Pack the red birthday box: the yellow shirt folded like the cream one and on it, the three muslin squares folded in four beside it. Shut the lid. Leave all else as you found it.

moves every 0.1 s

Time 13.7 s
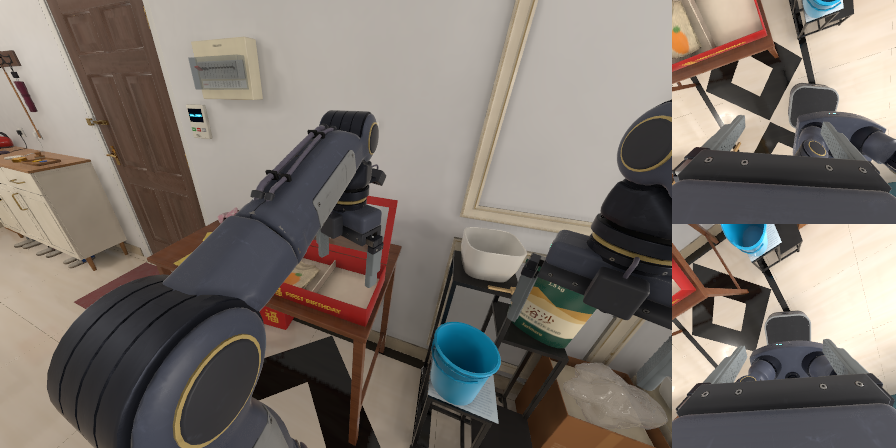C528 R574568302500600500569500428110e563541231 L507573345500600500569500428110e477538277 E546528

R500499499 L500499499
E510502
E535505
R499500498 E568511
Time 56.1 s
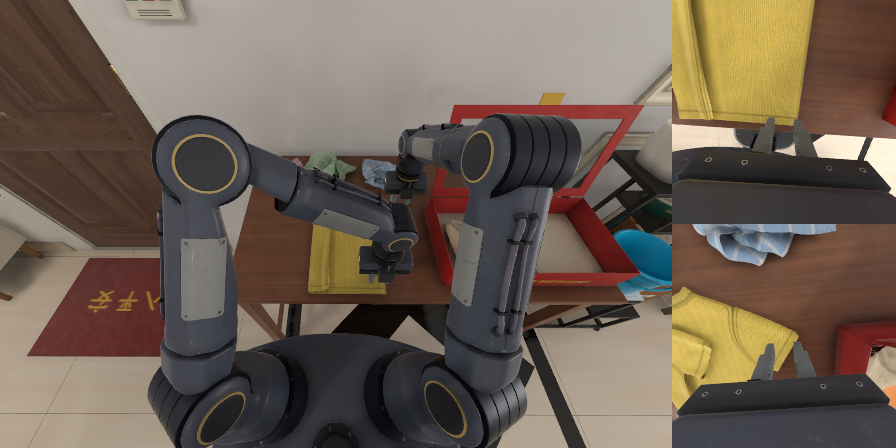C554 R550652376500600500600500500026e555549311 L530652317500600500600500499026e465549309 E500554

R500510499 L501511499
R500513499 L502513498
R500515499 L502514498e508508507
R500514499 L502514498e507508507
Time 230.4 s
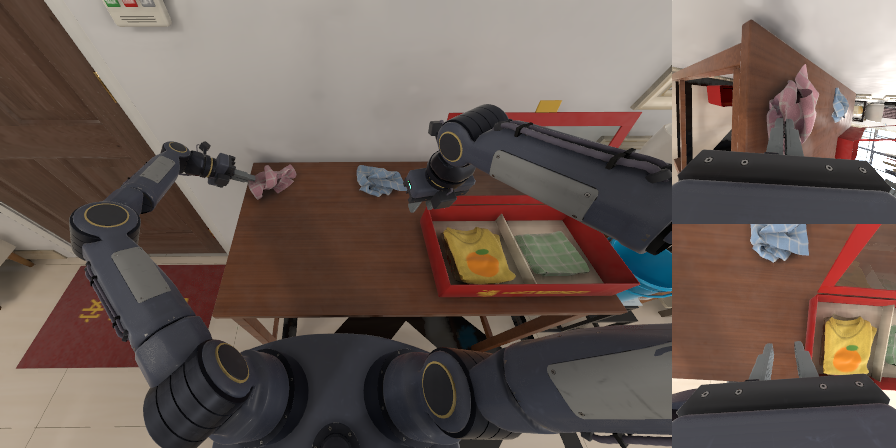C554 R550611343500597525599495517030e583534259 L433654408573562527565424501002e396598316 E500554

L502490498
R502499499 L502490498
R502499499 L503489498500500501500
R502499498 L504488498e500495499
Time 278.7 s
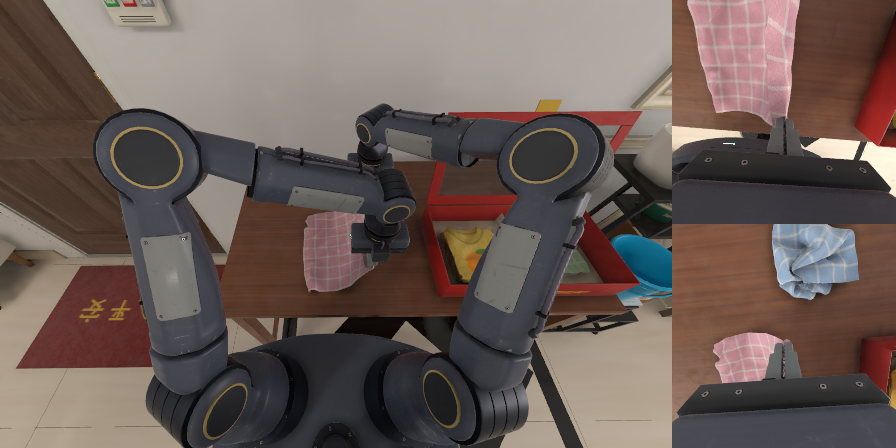C554 R524635378499599514600500501002e568550310 L525635321499600501600501501002e453548309 E500554

R514504499 L514504500
R513503499 L513503499
R512502499 L512503499
R511502499 L511502499
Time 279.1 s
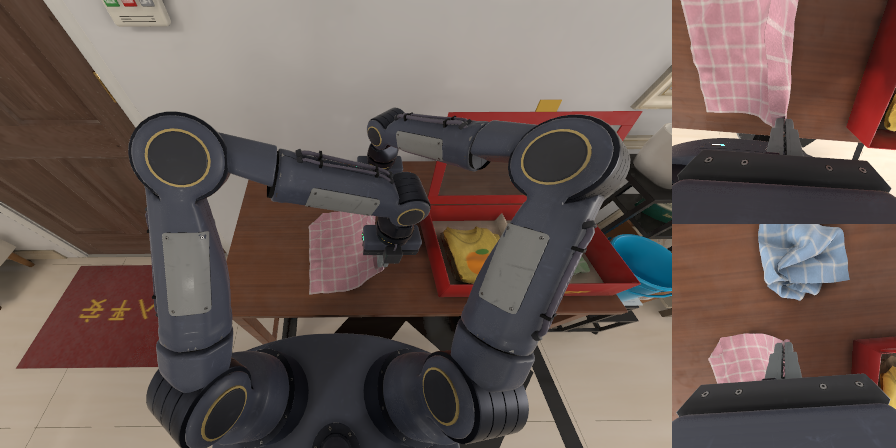C554 R530637378500599514600500501002e571550309 L531637321499600501600501501002e459550311 E500554

R510502499 L510502499
R506501499 L506501499
hold
hold
hold
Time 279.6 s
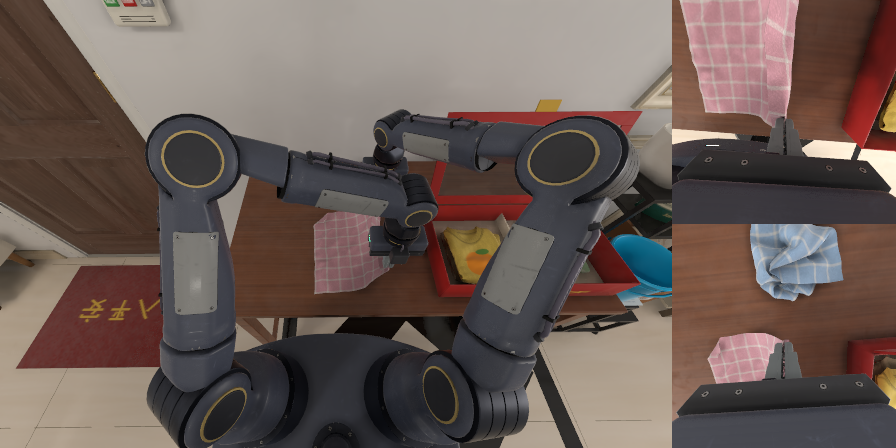C554 R533638379499599514600500501002e572550309 L534638321499600501600501501002e462551312 E500554

R500499499 L500499499
hold
R501501499 L501501499
R502504500499500500500 L503504498
R504508500 L506507498
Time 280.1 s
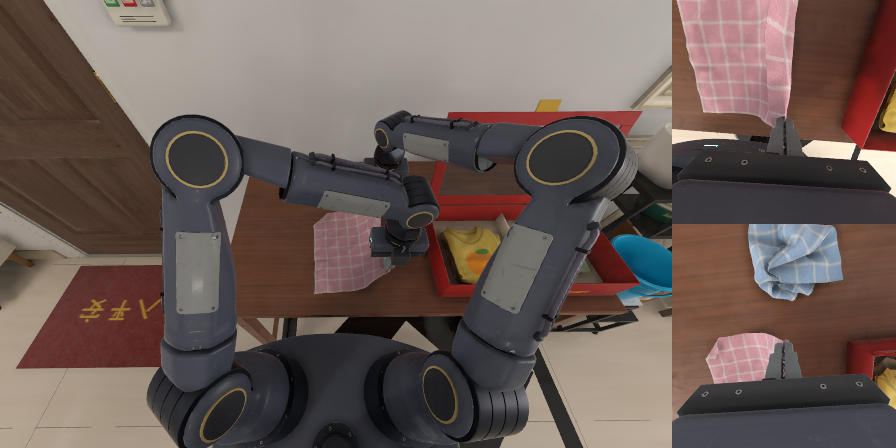C554 R534639379499599513600500501002e572551309 L535639321499600501600501501002e462551312 E500554

R506510499498500500500 L508510498
R507513499498499500500e506508508 L509513498
R508515499497499500500 L510515498500500499500
R509519499497500500500 L511518497
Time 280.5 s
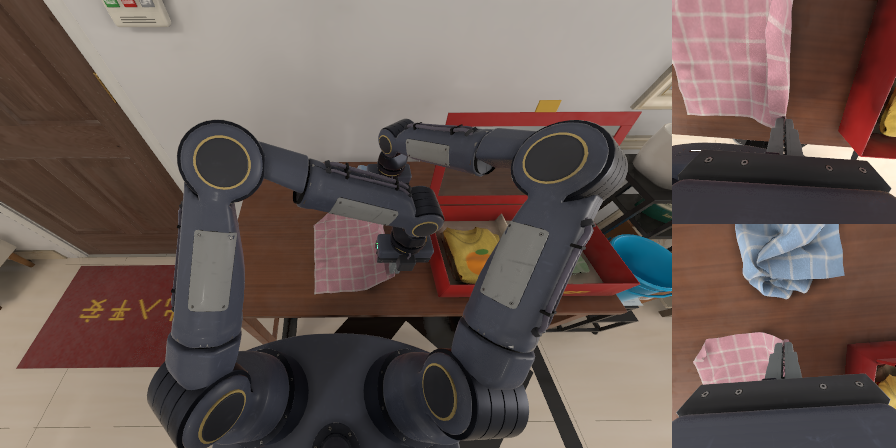C554 R537645379499600510600501502002e574554312 L539645320500600500600500501002e467554314 E500554

R509520499498500499500 L510520497
R507520499498500499500 L510520497500500500500e513514508
R507519499498500500500 L509519498e513514508
R506518500498500500500 L507517498
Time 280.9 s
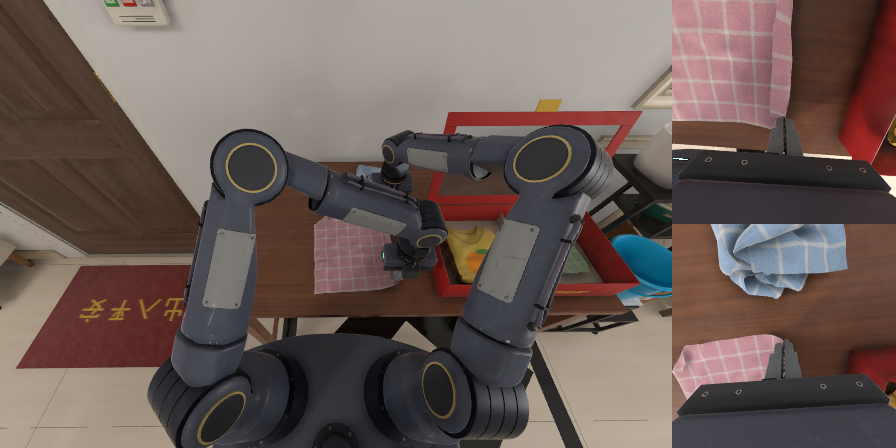C554 R541655379500600506600500502002e575558315 L544654319500600500600500501002e473559317 E500554

R505515499498500500500 L506515498
R503512499 L504513498
R503510499499500500500 L502511499
R502507499 L501507499
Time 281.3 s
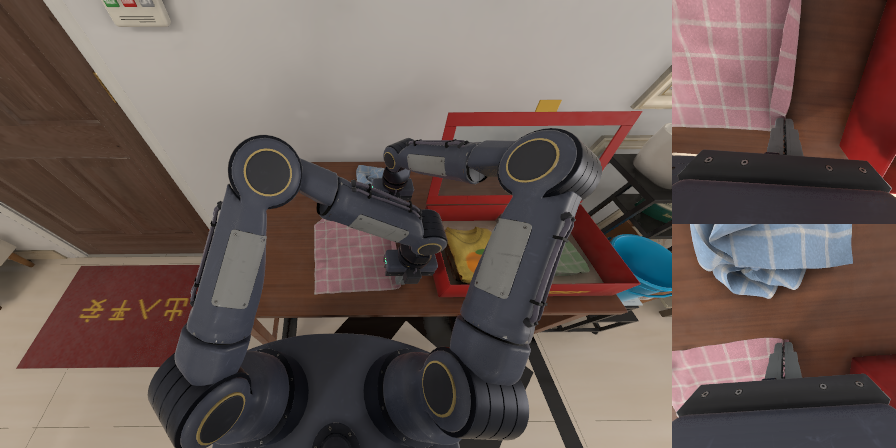C554 R543660379499600504600500502002e576561318 L545660319500600500600500501002e477562318 E500554

hold
hold
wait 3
R497499500 L498500499
hold
